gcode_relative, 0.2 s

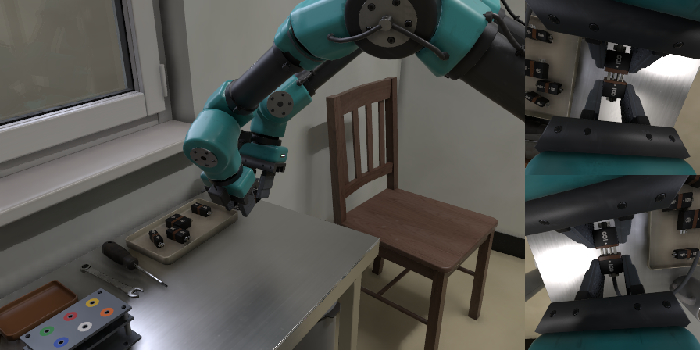R 696 149 886, 9 34 -94, 99 -8 6, 31. L 701 208 880, 2 -47 -88, -99 9 -7, 31. Camera 267 917 1313, 43 -81 -41, -89 -46 -3

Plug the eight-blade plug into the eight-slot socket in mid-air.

T1 G91 G1 X-0.3 Y-4.3 Z0.4 A-0.2 B0.1 C0.2 S0.0
T2 G91 G1 X0.3 Y3.9 Z-0.1 A0.1 B0.1 C0.2 S0.0
